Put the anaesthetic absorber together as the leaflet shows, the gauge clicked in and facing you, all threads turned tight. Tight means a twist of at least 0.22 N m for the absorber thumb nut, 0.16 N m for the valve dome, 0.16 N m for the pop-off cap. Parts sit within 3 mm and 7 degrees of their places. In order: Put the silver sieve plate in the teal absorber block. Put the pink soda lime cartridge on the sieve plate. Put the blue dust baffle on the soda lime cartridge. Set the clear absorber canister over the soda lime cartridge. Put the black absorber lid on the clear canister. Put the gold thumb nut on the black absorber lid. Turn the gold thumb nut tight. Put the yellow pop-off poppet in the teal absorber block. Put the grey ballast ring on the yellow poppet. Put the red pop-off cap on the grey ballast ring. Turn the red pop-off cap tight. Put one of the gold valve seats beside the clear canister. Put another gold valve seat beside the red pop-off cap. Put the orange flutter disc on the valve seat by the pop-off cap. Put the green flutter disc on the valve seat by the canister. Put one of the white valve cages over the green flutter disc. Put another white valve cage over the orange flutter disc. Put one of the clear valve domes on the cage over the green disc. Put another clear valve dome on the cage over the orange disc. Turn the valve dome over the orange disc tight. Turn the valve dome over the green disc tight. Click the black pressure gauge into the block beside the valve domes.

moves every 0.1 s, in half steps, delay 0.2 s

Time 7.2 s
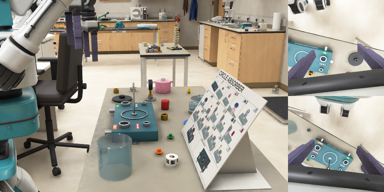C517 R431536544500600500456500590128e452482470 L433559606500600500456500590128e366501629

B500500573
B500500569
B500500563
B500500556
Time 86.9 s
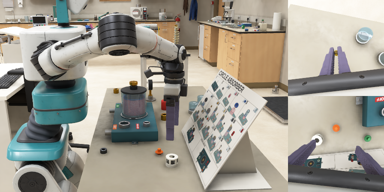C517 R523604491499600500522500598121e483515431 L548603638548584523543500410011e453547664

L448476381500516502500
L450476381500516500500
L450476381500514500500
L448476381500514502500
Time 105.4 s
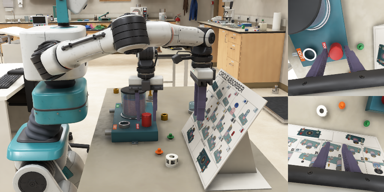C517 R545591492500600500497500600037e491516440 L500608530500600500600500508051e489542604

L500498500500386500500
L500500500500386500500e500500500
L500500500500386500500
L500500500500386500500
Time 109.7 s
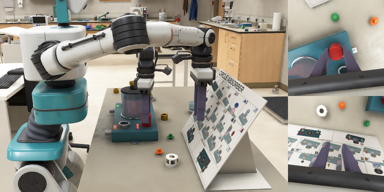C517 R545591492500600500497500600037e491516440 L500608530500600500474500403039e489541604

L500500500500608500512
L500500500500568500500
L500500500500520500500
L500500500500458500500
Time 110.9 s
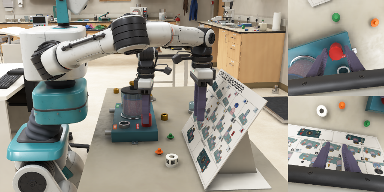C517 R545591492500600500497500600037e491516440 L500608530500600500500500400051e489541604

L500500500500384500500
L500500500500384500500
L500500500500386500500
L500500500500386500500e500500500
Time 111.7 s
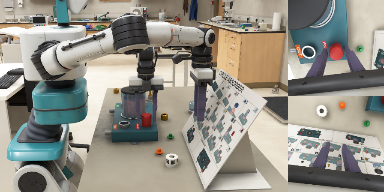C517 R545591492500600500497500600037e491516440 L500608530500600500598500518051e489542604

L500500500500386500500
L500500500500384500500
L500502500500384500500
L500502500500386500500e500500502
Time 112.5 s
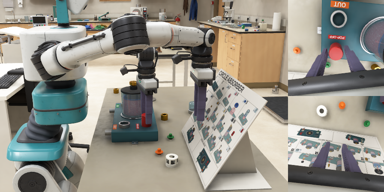C517 R545591492500600500497500600037e491516440 L501608530500600500463500593051e489543604

L500500500500392500480
L500500500500428500500
L500500500500466500500
L500500500500488500500
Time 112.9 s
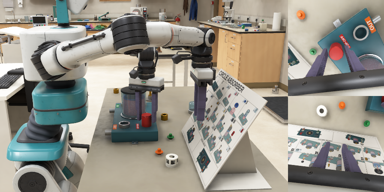C517 R545591492500600500497500600037e491516440 L501608530500600500405500533051e489544604

hold
hold
hold
hold
L500500500500548500500
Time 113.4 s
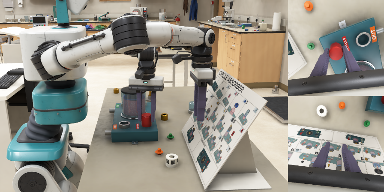C517 R545591492500600500497500600037e491516440 L500608530500600500402500517039e489545604

L500500500500598500500
L500500500500616500500
L500500500498616500500e500494504
L500500500498616500500
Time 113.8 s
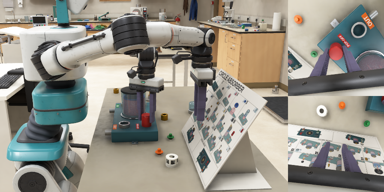C517 R545591492500600500497500600037e491516440 L500608530500600500421500561039e489545604

L500500500500616500500
L500500500500616500500
L500500500500616500500e500494504
L500500500500616500500
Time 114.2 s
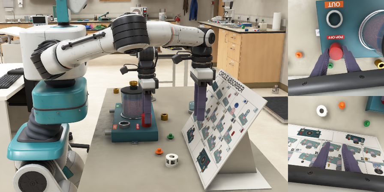C517 R545591492500600500497500600037e491515440 L501608530500600500497500600039e489544604

L500500500500616500500
L500500500500614500500
L500500500500614502500e500494504
L500500500500616502500
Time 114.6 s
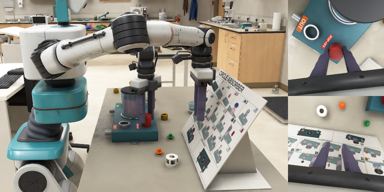C517 R545591492500600500497500600037e491515440 L501608530500600500576500566039e489543604

L500500500500616500500
L500500502500616500500
L500500502500616502500
L500500500500616500500e502492500
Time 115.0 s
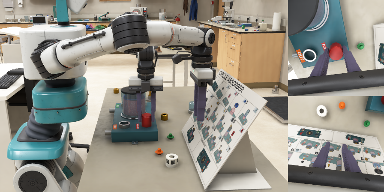C517 R545591492500600500497500600037e491515440 L500608530500600500599500483039e489542604

L500500500500616500500
L500500500500616500500
L500500500500616500500
L502500500500616500500e500494496
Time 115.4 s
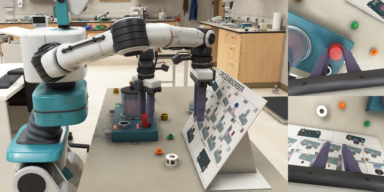C517 R545591492500600500497500600037e490517440 L500608530500600500549500413039e489542604

L502500500500616500500
L500500500500616500500
L500500500500616500500
L500500500500616500500e500494502
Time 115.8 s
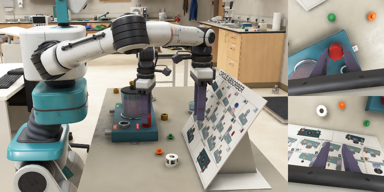C517 R545591492500600500497500600037e491516440 L500608530500600500463500407039e489541604

L500500500500608500512
L500500500500570500500
L500500500500520500500
L500500500500460500500
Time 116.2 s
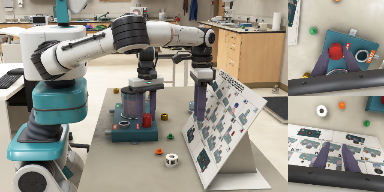C517 R545591492500600500497500600037e491516440 L500608530500600500407500463039e489541604

L500500500500412500500
L500500500500394500500e500498502
L500500500500390500500
L500500500500390500500
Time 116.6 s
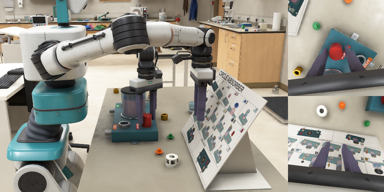C517 R545591492500600500497500600037e491516440 L500608530500600500428500430051e489542604

L500500500500390500500
L500500500500390500500e500498500
L500500500500390500500
L500500500502390500500
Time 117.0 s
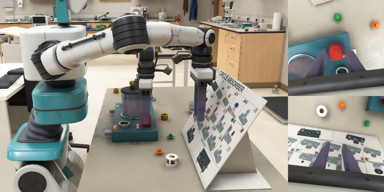C517 R545591492500600500497500600037e491516440 L500608530500600500505500400051e489542604

L500500500502390500500e500500498
L500500500500390500500
L500500500500390500500
L500500500500390500500e500500500
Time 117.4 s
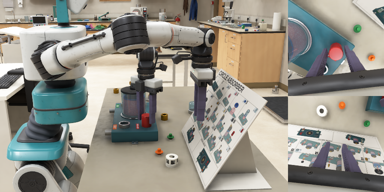C517 R545591492500600500497500600037e491516440 L500609530500600500578500437051e489542604

L500500500500390500500
L500500500500390500500
L500500500500398500480
L500500500500432500500e500498502
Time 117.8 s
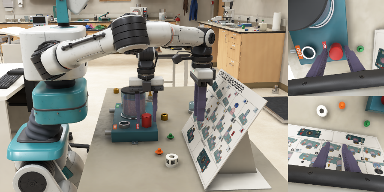C517 R545591492500600500497500600037e491516440 L500608530500600500599500516051e489542604

L500500500500466500500
hold
hold
hold
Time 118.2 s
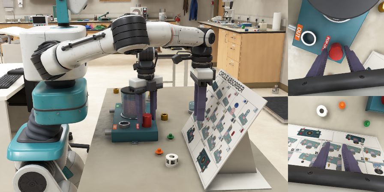C517 R545591492500600500497500600037e491516440 L500608530500600500582500557043e489543604

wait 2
L500500500500548500500
L500500500500598500500
L500500500500614500500
L500500500500614500500e500496502
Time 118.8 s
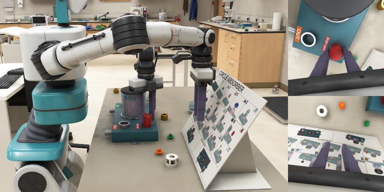C517 R545591492500600500497500600037e491516440 L500608530500600500590500544039e489543604

L500500500500614500500
L500500500500616500500
L502500500500616500500e500496500
L502500500500616500500
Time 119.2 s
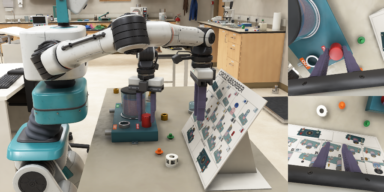C517 R545591492500600500497500600037e491516440 L500609530500600500592500460039e489542604

L502500500500614500500
L502500500500614500500
L500500500500616500500e500494500
L502500500500616500500
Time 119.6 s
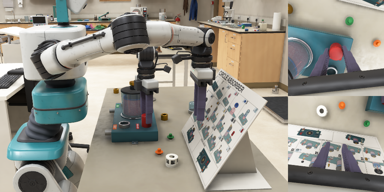C517 R545591492500600500497500600037e491515440 L500609530500600500527500404039e489542604

L502500500500616500500
L500500500500610500500
L498500502500572500500
L498500502500526500500
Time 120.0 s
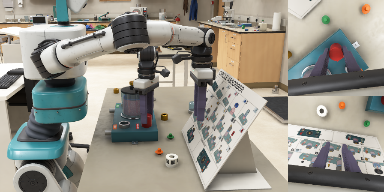C517 R545591492500600500497500600037e491515440 L501609529500600500445500417040e489541604

L498500502500508500500
hold
R500500500 L500500502500504500513
hold
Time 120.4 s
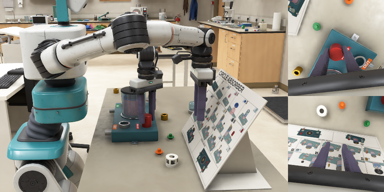C517 R545591492500600500497500600037e491515440 L501609529500600500422500437039e489542604

hold
hold
L498496500
L498478500
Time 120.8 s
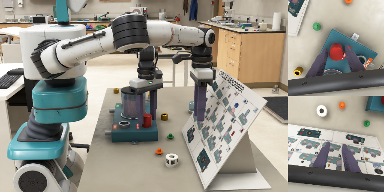C517 R545591492500600500497500600037e491515440 L501609530500600500421500438052e489542604

R500500504500498500509 L500452500500498500500
R495504520500496500500 L500418502500492500500
R488510541500494498500 L498390506500484502494
R480518575500486496500 L495376518500480502500
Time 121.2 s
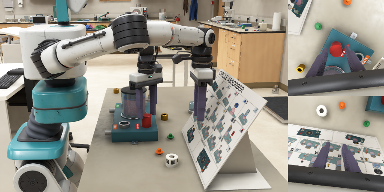C517 R545591493500600500496500600037e491515440 L501601530500600500422500437052e489539604

R474524603500480496500 L492376532502478500500e487416523
R472528617500472496500 L485390555502476500500e477408547
R470530619500466494500 L480406579500474500500e466412572
R469528621502462492500 L475440601500472502500e461444596
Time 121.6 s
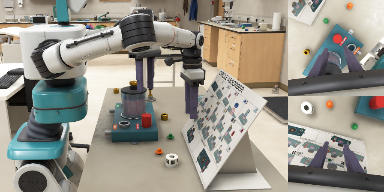C517 R540596511502600500483500599046e495515448 L499574535500600500433500426046e488524607

R469528621504460494500 L470474617500470502500e458480610
R471530621504460494500 L467506622500468502500e454508616
R469530621504460494500 L467526622502464502500e448524615
R469528621504464494500 L467542622502460502500e438534611
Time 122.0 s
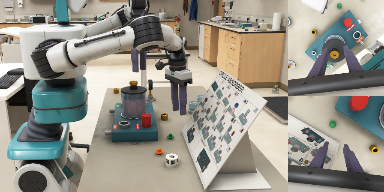C517 R533602537506600503455500589046e501517465 L493563558501600499451500413046e479512627

R470528617504468494500 L469548621502460502500e426538606
R472530609504474494500 L470550619502458502500e415540600
R477530595504480496500 L470548619502458502500e403542591
R482528565504488498500 L468546618502458502500e391544582
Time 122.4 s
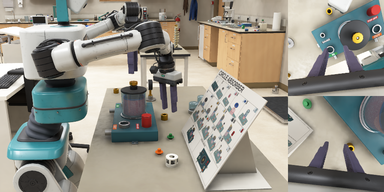C517 R525609564509599507433501574046e503522485 L486572585500600499479499402046e464518652

R490522536504494498500 L470546619502456500500e382540568
R497512514502496500500 L470546617502458500500
L468544616502460500500
L470544619502460502500
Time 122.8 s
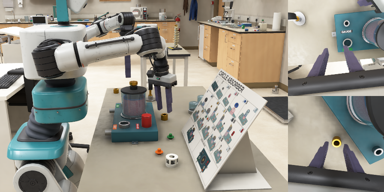C517 R522615576510599510427500568046e502527498 L478582611500600499512499401046e439528670

L470546619502462502500
L470546619502464500500
L470544619502468500500
L470544619502470500500
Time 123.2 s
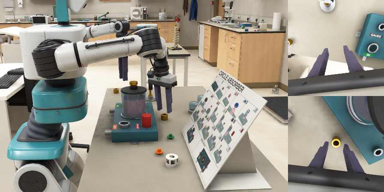C517 R522615576509599510427500568046e502528498 L471592637500600499541499409046e411536676

L472546619502472500500
L472548619502476500500
L472548617502478498500e457502488
Re500500500 L474546609502480498500e470506490
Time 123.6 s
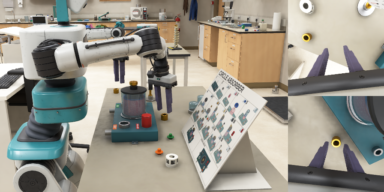C517 R522615576509599510427500568046e502528498 L464602663499600499561500421046e391539673

L477544595502482500500e486504495
L486536565502488500500
L492526538502494500500
L499512516
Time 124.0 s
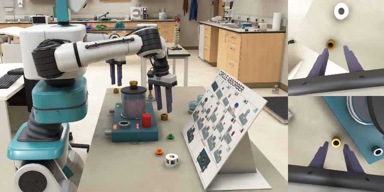C517 R522615576509599510427500568046e502528498 L457613685500600499572500430046e384539671

L502502504502498498500
hold
L500500500500500500500
hold
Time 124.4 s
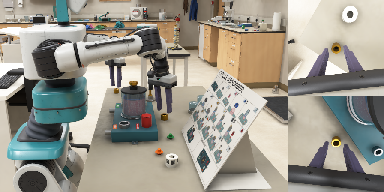C517 R522615576509599510427500568046e502528498 L457615688500600500573500432046e384539671

hold
R500512500 L500512498
R500526500 L500524496
R500526500 L500526498
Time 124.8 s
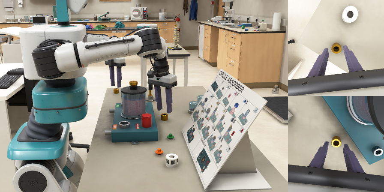C517 R522615576509599510427500568046e502528498 L457615688500600500573500432046e384539671

R500520500500500498477 L500520498500500500476
hold
R500504500500500500500 L500502500
hold
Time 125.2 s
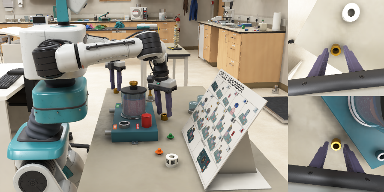C517 R522620576510599510427500568045e502530499 L456620688500600500573500432046e385539671

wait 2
R500496498 L500496500
R500478498500502500500 L500480498
R498454492500504500500 L503458490
R490430463498508498500 L508442460502500502500
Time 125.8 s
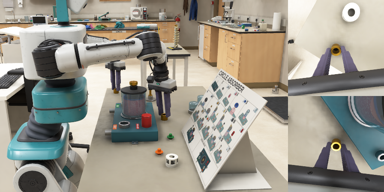C517 R522620576509599510427500568031e502531499 L457620688500600500573500432030e385539671

R482416431496514498500e497428436 L514436425
R473424402496520498500e493426415 L520450397502500502500e518506507
R464442386494522498500e487436403 L522470383502500504500
R450454387494526498500e479442411 L525484377504500506500
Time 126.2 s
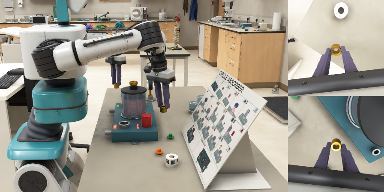C517 R520606568512599509431502573031e502520490 L459609679499600501573501432030e384538671

R434456396492528498500 L525490373504500504500
R413456413490528497500 L523492373502500504500
R396458432492528498500 L523492375502500504500
R389474448492526500500e470452492 L525492377502500506500
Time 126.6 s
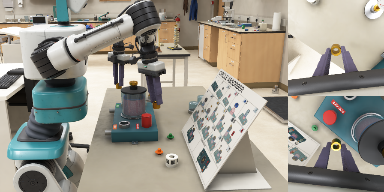C517 R509594544516599503446506584031e498506470 L464604652496600505573506432030e396538674

R392498460494522502500e477462515 L525492375502500506500
R417538473494518502500 L527490375502500504500e650488470
R445570483496514500500 L525492375502500502500e649484452
R470564490498508500500 L522496383502498502500
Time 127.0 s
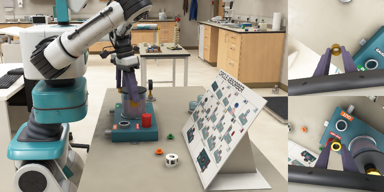C517 R486589532518598495463512592031e491496467 L470602625492599507572511432030e424537675

R490540495500504502500 L520502397500498502500
R498520500500504502500 L516506429
R498510502 L510510460
L505508482
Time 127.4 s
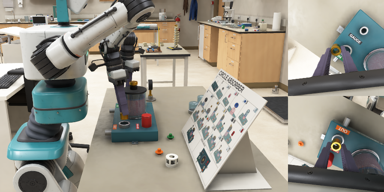C517 R479601529517598491470514594031e494499475 L475601600490599510572514433030e455535663

R500500500 L502504494500500500500
L500500498
L500500500
hold
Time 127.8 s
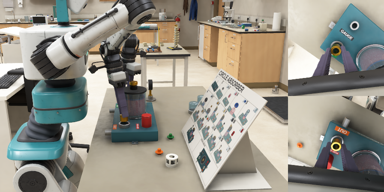C517 R479603529517598491471514595031e494499476 L476603594490599509572514433030e460536659

hold
R500506500 L500506500
R500512500 L500512498
R500510504 L502510496
R498504506 L504504494
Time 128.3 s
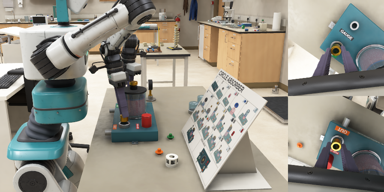C517 R479603529517598491471514595031e495500476 L476604594490599510572514433030e460536659

R498502504 L502504496
R500506500502500500500 L502506500498500498500
R502510498512500503500 L500508500491500489500
R502510496520500505500 L498510502485500483500
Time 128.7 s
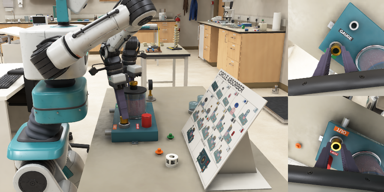C517 R479605530517598491471514595031e495501478 L477605593489599510572515433030e461537658

R500512496518500505500 L498512502487500485500
R500516498510500505500 L498514502490500493500
R500510498504500502500 L498510500496500498500
hold
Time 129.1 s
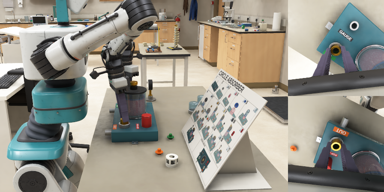C517 R479607529514599502471502596029e496504468 L476608594499600502573502432030e453539664

R500500500500500500504
R500500500 L500500500500500500504
hold
hold
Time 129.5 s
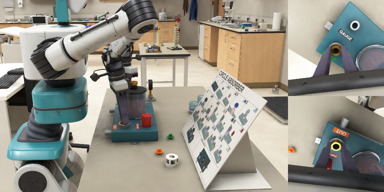C517 R479609529513599504471500596030e496505466 L476609594500600500573500432029e452540665

hold
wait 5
R500502500500500500514 L500500500500500500514
hold
hold
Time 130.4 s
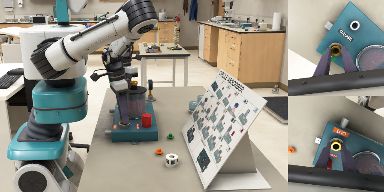C517 R479609529513599504471500596030e496505466 L476609594500600500573500432039e452540665

hold
R500500500
hold
R500486500 L500490502
R500466498 L500472502
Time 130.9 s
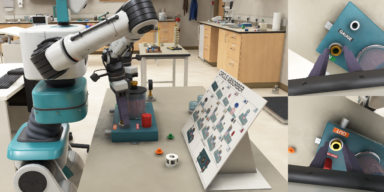C517 R479609529513599504471500596044e496505466 L476609594500600500573500432043e452540665

R511454487500500502500 L501456518
R528452467500500504500e471482436 L505448548
R547474444498500506482 L508460581500500500511
R564512421496500508500 L506482604
